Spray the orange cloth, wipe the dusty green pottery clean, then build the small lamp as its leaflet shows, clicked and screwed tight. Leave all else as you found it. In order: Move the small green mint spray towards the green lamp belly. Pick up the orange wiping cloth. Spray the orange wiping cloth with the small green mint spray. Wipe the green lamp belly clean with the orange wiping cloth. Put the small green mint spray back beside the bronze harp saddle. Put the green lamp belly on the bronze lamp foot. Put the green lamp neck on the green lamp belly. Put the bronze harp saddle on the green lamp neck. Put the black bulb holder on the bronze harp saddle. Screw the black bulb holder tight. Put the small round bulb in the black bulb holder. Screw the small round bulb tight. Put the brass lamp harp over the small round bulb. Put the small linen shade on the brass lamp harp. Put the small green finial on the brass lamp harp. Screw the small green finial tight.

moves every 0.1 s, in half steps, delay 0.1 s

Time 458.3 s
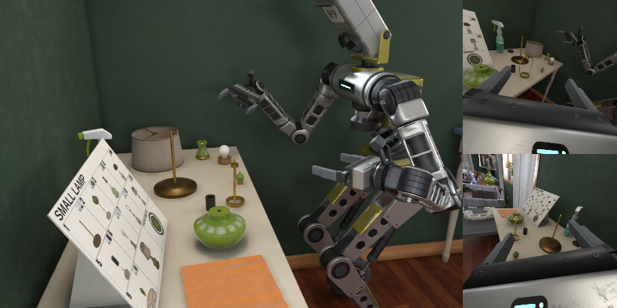C520 R500576597460507409415459534110e571624658 L560589480433507574574499567110e640618487

hold
R500496500 L500496500
R500488500e500488500 L500488500e500488500
R500476500e503474499 L500476500e500474500
R500464500e503462499 L500464500e500462500
R500456500e499458502 L500456500e500458500
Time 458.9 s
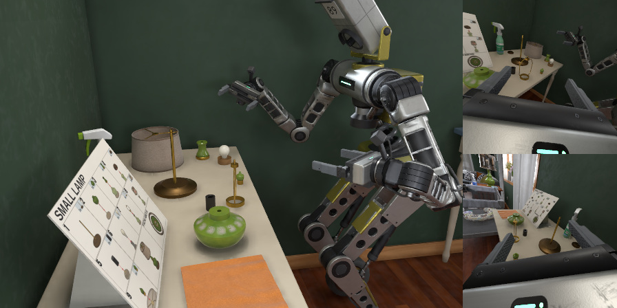C520 R500572597460507409415459534110e571621658 L560585480433507574574499567110e640615487

R500448500e492454502 L500446500e499456494
R500452500e494456501 L500450500e499458494
R500458500e498460499 L500458500e500460500
R500460500e500460500 L500462500e500460500
R500462500e502460501 L500464500e501460503
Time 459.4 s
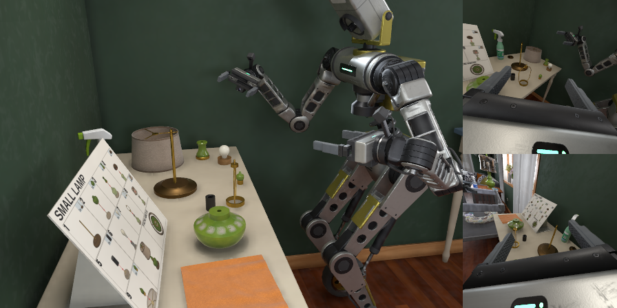C520 R500559597460507409415459534110e570609658 L560572480433507574574499567110e640603487

R500460500e503460499 L500462500e501460503
R500456500e500458500 L500458500e500458500
R500456500e498458499 L500456500e500458500
R500460500e500460500 L500458500e500458500
R500462500e503460499 L500462500e500460500
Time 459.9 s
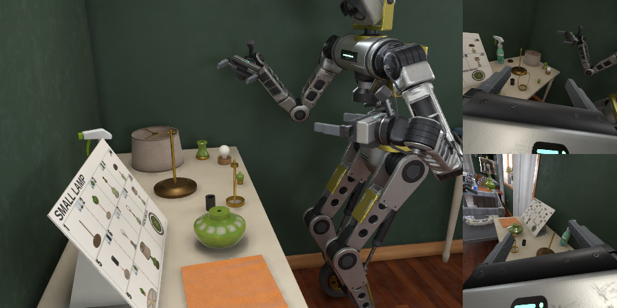C520 R500547597460507409415459534110e570598658 L560561480433507574574499567110e640592487

R500460500e502460501 L500460500e500460500
R500460500e500460500 L500462500e500460500
R500462500e500460500 L500462500e500460500
R500464500e503462499 L500464500e501462503
R500472500e508464498 L500472500e501464506
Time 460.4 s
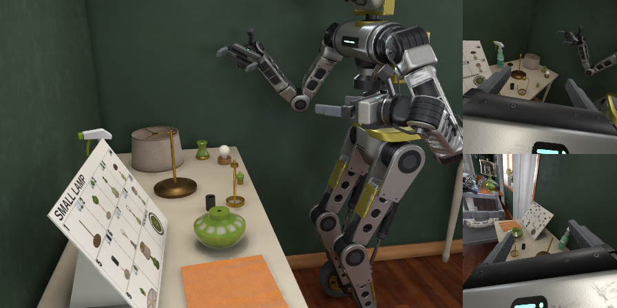C520 R500537597460507409415459534110e570587658 L560550480433507574574499567110e640581487

R500484500e508476498 L500484500e501476506
L500494500
hold
R500498500
hold
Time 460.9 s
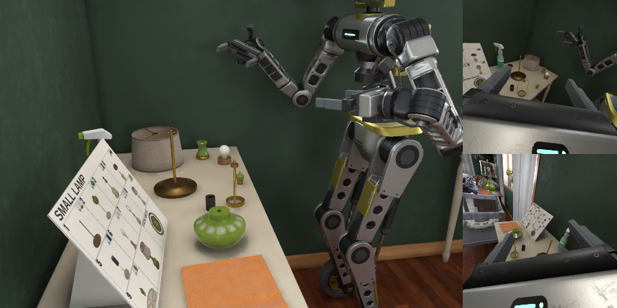C520 R500534597460507409415459534110e571582658 L560547480433507574574499567110e640576488

hold
B502500503
B510500516
B522501533
R495502497 B532501546
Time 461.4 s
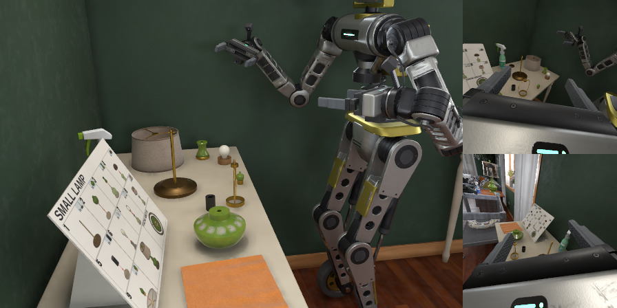C520 R497533593463507407414459532110e568582656 L561547478431507572572499569110e640576488

L498502496 B534501549
B529501542
B517501526
B508500513
R504498505 L502498504 B510500515
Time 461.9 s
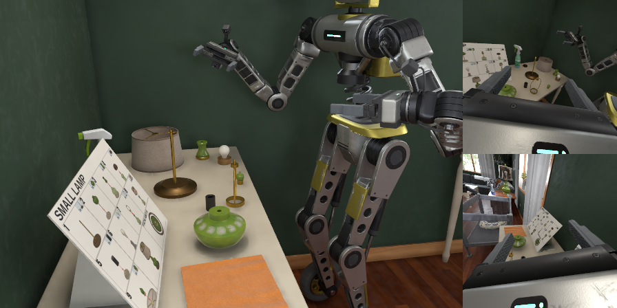C520 R483534570476507403411459519110e543582643 L563547466421507561561499579110e640576487

R501500503 B522501530
B536502547
R496502492 B545502559
L501500498 B548502564
B546503562
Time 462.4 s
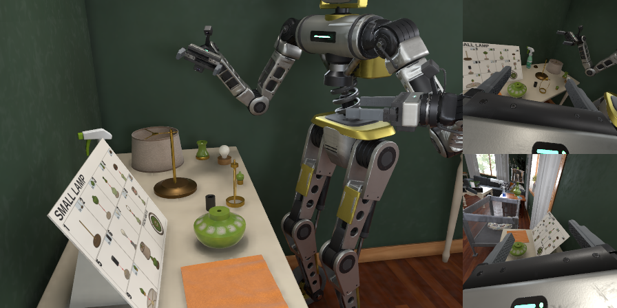C520 R471534544492507401409459505110e523582628 L567547454413507548548499588110e640576487

B540502554
B531501541
L499498502 B518501524
R501498506
L501500503
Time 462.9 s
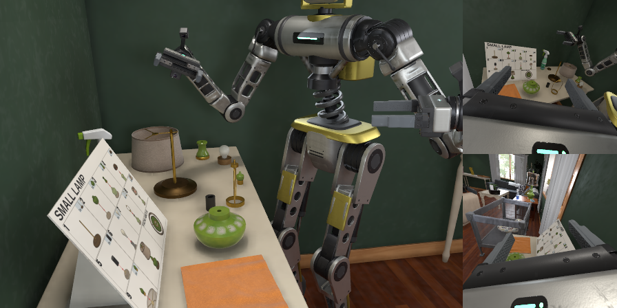C520 R463534515508507401409460490110e498582603 L572547441406507534534499594110e639576485

hold
hold
L499500497
hold
hold
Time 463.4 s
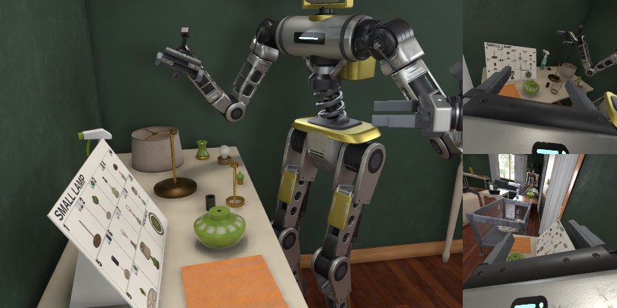C520 R464534517507507400409459491110e498582604 L572547442406507534534499594110e639576486

hold
R480510501507494514460
R459522504516488530460
R439530505523482544462
R426536506527474557500
R422538508526466563500
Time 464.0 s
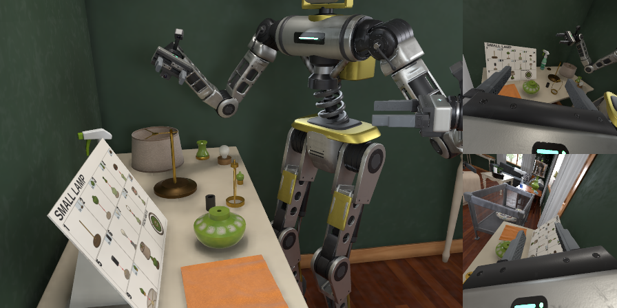C520 R456538517513519403421443478060e490576605 L572547442406507534534499594110e639576485

R426536511523462566500
R433532511518458567500
R437530511514454565500
R443526513511450563500
R448522513509450562500
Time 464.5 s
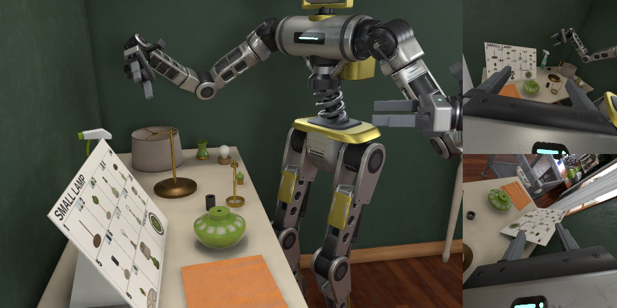C520 R436547519526549417480418446060e472558602 L572547442406507534534499594110e639576485

R452520511506448559500
R455520511503446557500
R459518511501446556500
R462516511499444555500
R463514512498444554500
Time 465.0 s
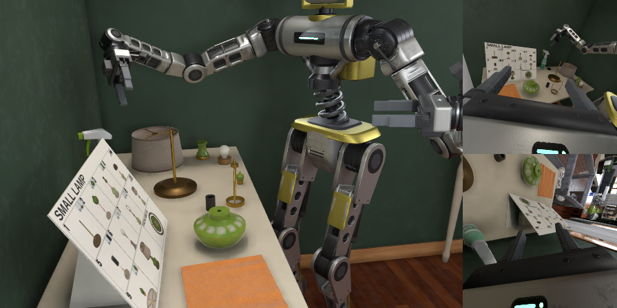C520 R423553523531568434552429452060e464541593 L572547442406507534534499594110e639576485

R466514511499444552500
R469514511499442552500
R469512511497442551500
R472512510498442549500
R472510510500442550500
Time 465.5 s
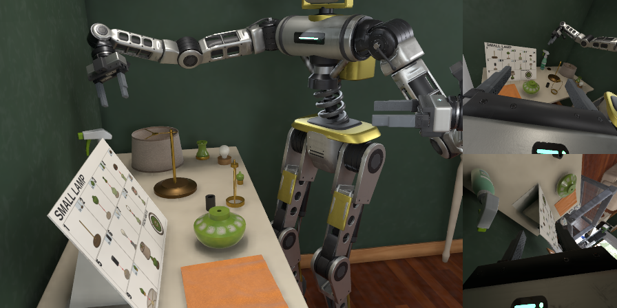C520 R414557526527581448594465495060e462528586 L572547442406507534534499594110e639576485

R473510508500440550500
R474512509501440549500
R474512509501440549500
R476512511504440548500
R477510509506440549500
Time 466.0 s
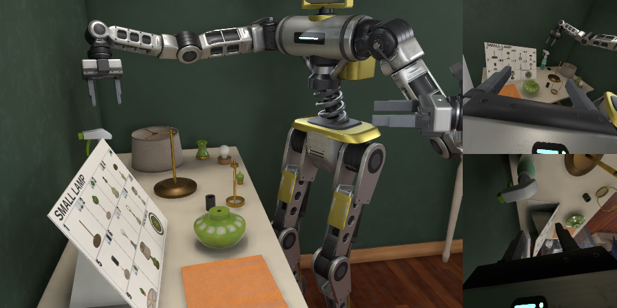C520 R407560528513591459587510549060e462524584 L572547442406507534534499594110e639576485

R480512508510440550500
R480512508512440551500
R480512508514442550500
R480514508519442551500
R483514508523442552500
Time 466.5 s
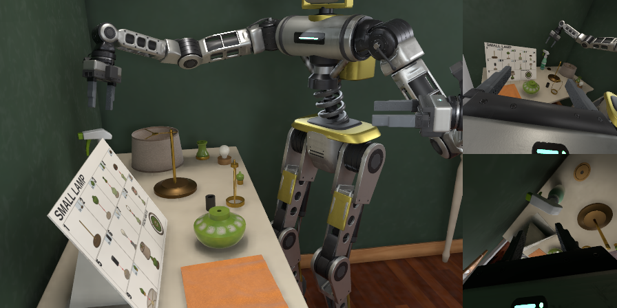C520 R401563531488594469535533588060e462530591 L572547442406507534534499594110e639576485

R483514508528446552500
R483516508531450552500e502512540
R487518506529458546500
R489518505526468537500
R493524503516482523500
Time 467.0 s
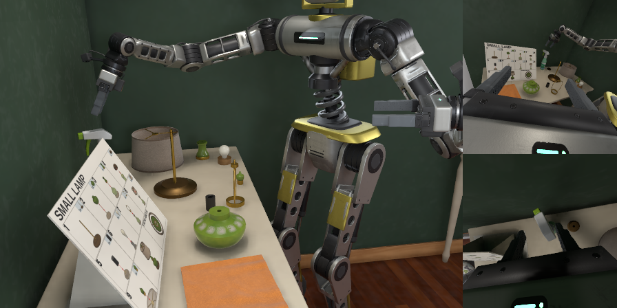C520 R397567532456588480476510596060e462535601 L572547442406507534534499594110e639575485

R497528501506492509500
R500520500
R500508500500500500500
hold
R500500500
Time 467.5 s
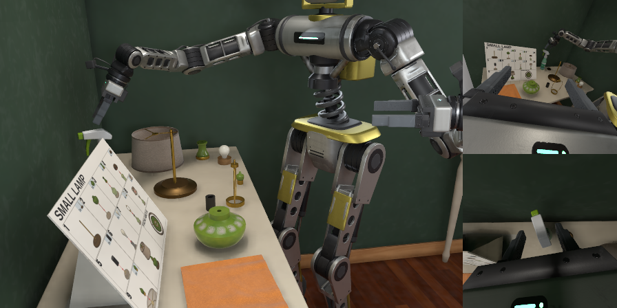C520 R396572533449584482466500594060e463537603 L572547442406507534534499594110e639575485

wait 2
R502522501
R503544499
R502552501
R502548501
R502536501
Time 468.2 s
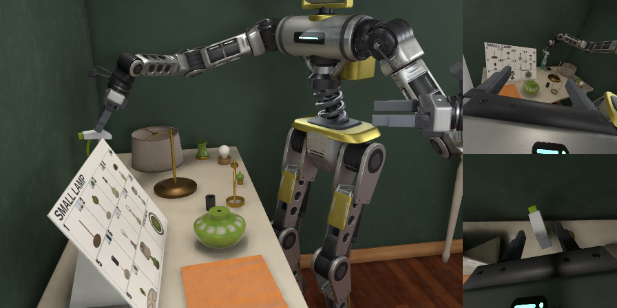C520 R396580533449584482467500594060e464540603 L572547442406507534534499594110e639575485

R500526500
R500514500
hold
hold
R500498500500500500460
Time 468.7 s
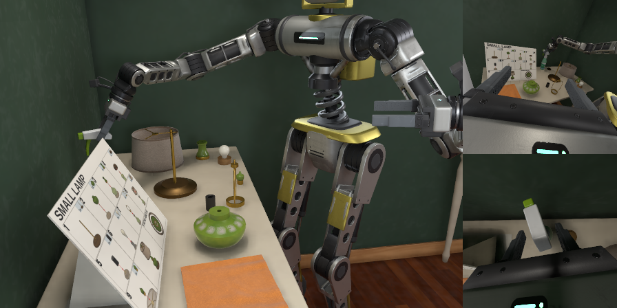C520 R396586533449584482467500594060e465543603 L572547442406507534534499594110e639575485

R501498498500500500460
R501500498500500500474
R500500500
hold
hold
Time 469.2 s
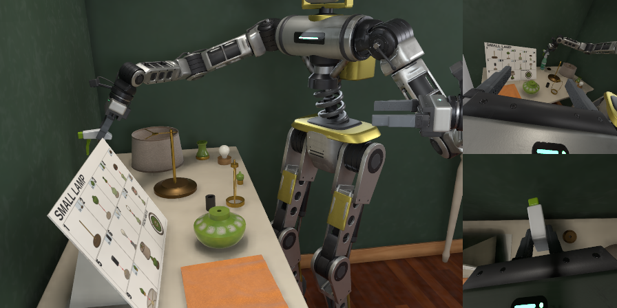C520 R396586533449584482467500594025e465543603 L572547442406507534534499594110e639575485

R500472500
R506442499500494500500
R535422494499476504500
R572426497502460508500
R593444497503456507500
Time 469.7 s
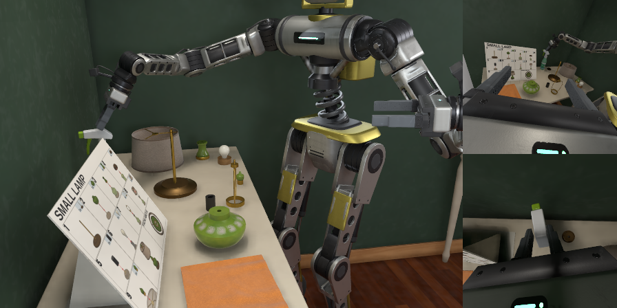C520 R399575532450583478459500591027e464539606 L572547442406507534534499594110e639575485

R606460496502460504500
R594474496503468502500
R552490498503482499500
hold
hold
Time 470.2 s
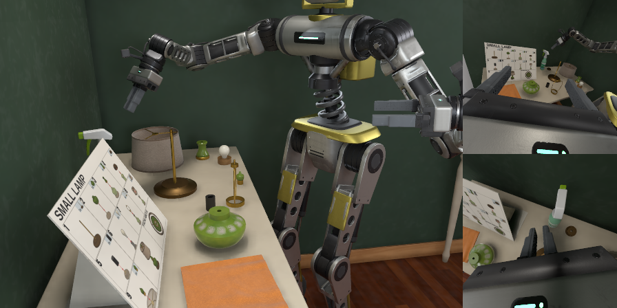C520 R422565532455582464433495574013e465537619 L572547442406507534534499594110e639575485

hold
R496500499500502500540
R471498500501506498540
R442500500501514498540
R415506498501522496513
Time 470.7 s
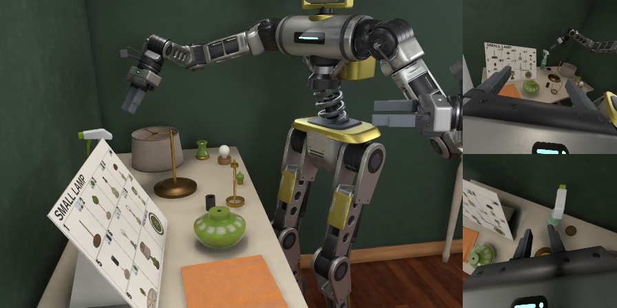C520 R419565532455582465434496575046e465537618 L572547442406507534534499594110e639575485

R398512497501528496500
R405526499498532496500
R426538499495530497500
R460540499496520499500
R486534500
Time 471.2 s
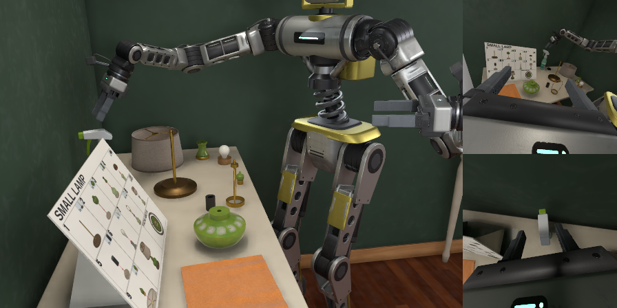C520 R396571531452584476455500589059e463537603 L572547442406507534534499594110e639575485

R499522502
R500508500
hold
hold
R500522500
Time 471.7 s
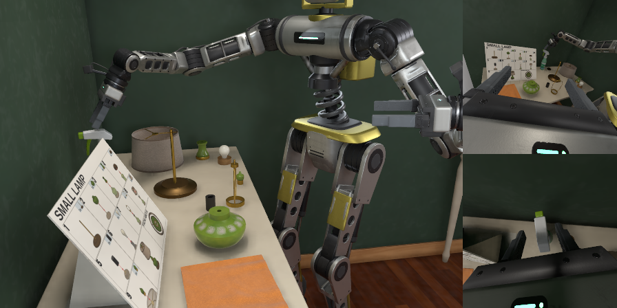C520 R394575531450584477458500591059e463538602 L572547442406507534534499594110e639575485

R498544499
R498554499
R498548499
R500540500
R500526500
